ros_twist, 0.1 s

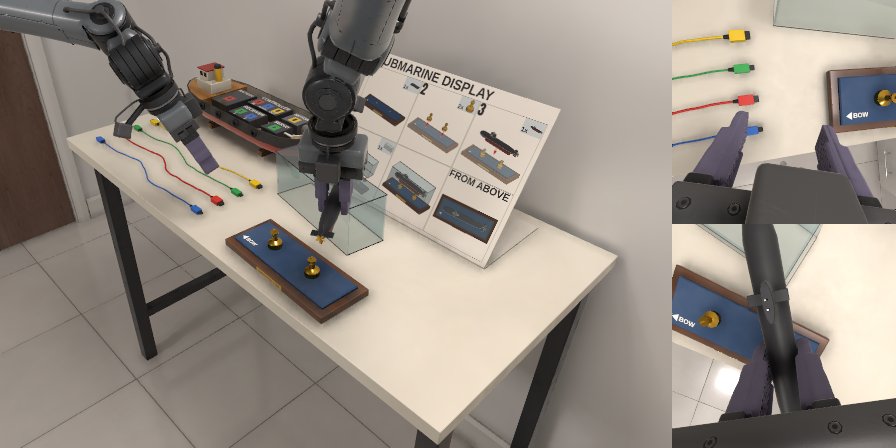R 317 -418 158, 18 5 -98, 24 -97 0, 25. L 378 -118 135, 29 -31 -91, -60 -79 8, 66. Base. Camera -362 -735 636, 75 34 -57, 43 -90 2

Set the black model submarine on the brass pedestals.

right_twist: {linear: {x: -0.021, y: 0.127, z: -0.087}, angular: {x: -0.01, y: 0.01, z: 1.53}}
right_gripper: {position: 0.019}
left_twist: {linear: {x: 0.000, y: 0.000, z: 0.000}, angular: {x: 0.00, y: 0.00, z: 0.00}}
left_gripper: {position: 0.066}
cmd_vel: {linear: {x: 0.000, y: 0.000}, angular: {z: 0.00}}
